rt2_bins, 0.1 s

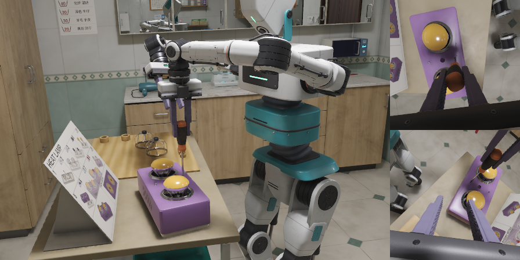R 408 -157 307, -1 57 -82, 97 21 14, 50. L 472 24 262, 1 -2 -100, -98 18 -1, 31. Base. Camera 955 1045 625, -44 -84 -30, -88 47 -4

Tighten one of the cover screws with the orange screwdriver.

0 128 128 128 128 128 128 156 128 128 128 128 128 86 254 128 128 128
